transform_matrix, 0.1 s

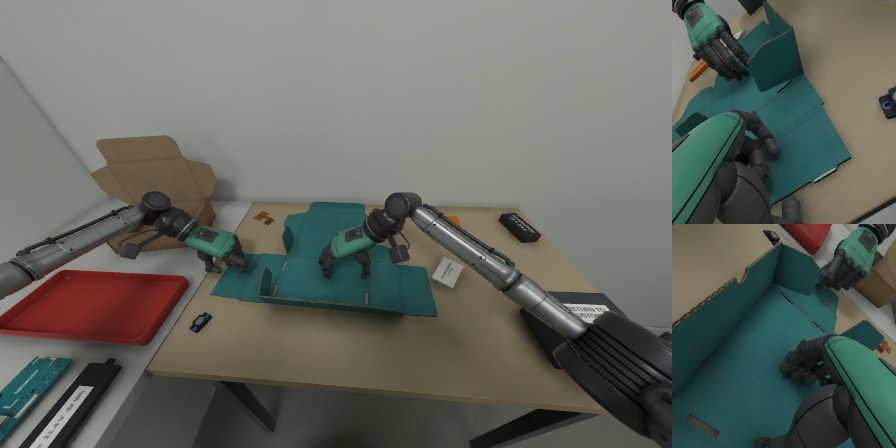R 513 37 17, 2 1 -100, -5 100 1, 69, tips 15 4 125, 21 89 125, 4 89 126, -12 90 122, -28 92 108. L 499 329 0, 0 -11 -99, 0 99 -11, 28, tips 16 -17 107, 16 -77 108, 6 -44 74, -10 -41 66, -22 -39 60. Base. Head 7 29. Camera 170 11 451, 77 11 -63, 12 -99 -2
right matrix: -0.999 -0.051 0.017 0.513 -0.051 0.999 0.011 0.037 -0.017 0.010 -1.000 0.017; gripper: 0.069; thumb: 0.015 0.004 0.125; index: 0.021 0.089 0.125; middle: 0.004 0.089 0.126; ring: -0.012 0.090 0.122; little: -0.028 0.092 0.108
left matrix: -1.000 -0.002 0.001 0.499 -0.002 0.994 -0.107 0.329 -0.001 -0.107 -0.994 0.000; gripper: 0.028; thumb: 0.016 -0.017 0.107; index: 0.016 -0.077 0.108; middle: 0.006 -0.044 0.074; ring: -0.010 -0.041 0.066; little: -0.022 -0.039 0.060
base: 0.000 0.000 0.000
head: 0.122 0.497

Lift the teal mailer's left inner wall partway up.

right matrix: -0.999 -0.053 0.008 0.513 -0.053 0.999 0.013 0.037 -0.009 0.012 -1.000 0.006; gripper: 0.067; thumb: 0.013 0.009 0.125; middle: 0.004 0.094 0.127; little: -0.027 0.091 0.108
left matrix: -1.000 -0.003 -0.001 0.500 -0.003 0.994 -0.107 0.322 0.002 -0.107 -0.994 -0.002; thumb: 0.016 -0.016 0.106; middle: 0.006 -0.044 0.075; little: -0.021 -0.039 0.060
